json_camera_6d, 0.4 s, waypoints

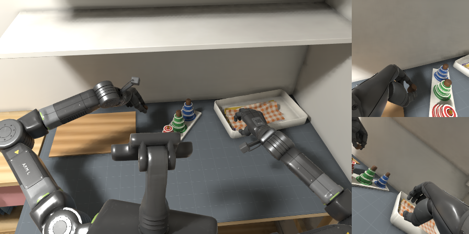R 240 30 1090, -20 20 96, -24 -96 15, 30, tips 15 24 124, 21 69 125, 4 69 125, -13 70 122, -28 72 109. L -125 -36 1131, 53 58 62, 14 66 -74, 7, tips 15 -31 124, 15 -61 125, 7 -45 62, -10 -43 56, -22 -42 51. Base. Camera 855, 1 -74 -67
{"right": {"position": [0.240, 0.030, 1.090], "rotation": [-0.951, 0.198, -0.236, -0.237, -0.960, 0.150], "gripper": 0.030, "thumb": [0.015, 0.024, 0.124], "index": [0.021, 0.069, 0.125], "middle": [0.004, 0.069, 0.125], "ring": [-0.013, 0.070, 0.122], "little": [-0.028, 0.072, 0.109]}, "left": {"position": [-0.125, -0.036, 1.131], "rotation": [0.838, -0.474, -0.270, 0.137, 0.662, -0.737], "gripper": 0.007, "thumb": [0.015, -0.031, 0.124], "index": [0.015, -0.061, 0.125], "middle": [0.007, -0.045, 0.062], "ring": [-0.010, -0.043, 0.056], "little": [-0.022, -0.042, 0.051]}, "base": [0.000, 0.000, 0.000]}

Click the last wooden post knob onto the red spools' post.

{"right": {"position": [0.240, 0.030, 1.090], "rotation": [-0.951, 0.199, -0.235, -0.238, -0.960, 0.150], "gripper": 0.030, "thumb": [0.015, 0.024, 0.124], "index": [0.021, 0.070, 0.125], "middle": [0.004, 0.070, 0.125], "ring": [-0.013, 0.070, 0.122], "little": [-0.028, 0.072, 0.109]}, "left": {"position": [-0.073, -0.006, 1.099], "rotation": [0.507, -0.690, -0.516, 0.139, 0.657, -0.741], "gripper": 0.000, "thumb": [0.018, -0.056, 0.114], "index": [0.020, -0.036, 0.114], "middle": [0.007, -0.045, 0.063], "ring": [-0.010, -0.043, 0.055], "little": [-0.021, -0.041, 0.051]}, "base": [0.000, 0.000, 0.000]}
